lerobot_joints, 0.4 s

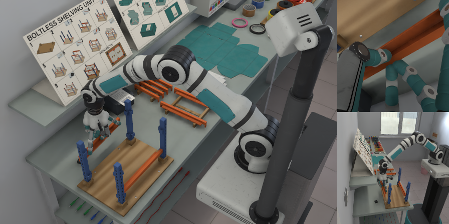R joints -11 51 79 -1 48 9, 694 122 153, 4 -1 -100, 100 6 4, 5, tips 0 -17 144, 89 -29 145, 5 5 146, -6 5 145, -99 -32 141. Torso joints 824. Base. Camera -199 908 1417, 41 -59 -70, -82 -57 1
{"j1.pos": -11.2, "j2.pos": 50.6, "j3.pos": 79.3, "j4.pos": -1.4, "j5.pos": 47.8, "j6.pos": 8.9, "grip.pos": 3, "thumb_x.pos": 0.0, "thumb_y.pos": -17.0, "thumb_z.pos": 144.5, "index_x.pos": 89.4, "index_y.pos": -28.7, "index_z.pos": 145.0, "middle_x.pos": 4.9, "middle_y.pos": 4.7, "middle_z.pos": 145.6, "ring_x.pos": -5.6, "ring_y.pos": 4.7, "ring_z.pos": 144.9, "little_x.pos": -98.9, "little_y.pos": -32.3, "little_z.pos": 140.7, "t1.pos": 824.5, "forward.pos": 0.0, "left.pos": 0.0, "turn_left.pos": 0.0}

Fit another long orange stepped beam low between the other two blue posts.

{"j1.pos": -11.4, "j2.pos": 50.8, "j3.pos": 83.3, "j4.pos": -0.3, "j5.pos": 44.1, "j6.pos": 10.4, "grip.pos": 7, "thumb_x.pos": 0.0, "thumb_y.pos": 5.2, "thumb_z.pos": 129.4, "index_x.pos": 89.4, "index_y.pos": -28.6, "index_z.pos": 145.0, "middle_x.pos": -11.2, "middle_y.pos": -16.0, "middle_z.pos": 125.7, "ring_x.pos": 10.2, "ring_y.pos": -13.1, "ring_z.pos": 126.2, "little_x.pos": -100.2, "little_y.pos": -32.6, "little_z.pos": 140.1, "t1.pos": 824.5, "forward.pos": 0.1, "left.pos": -0.2, "turn_left.pos": 0.0}
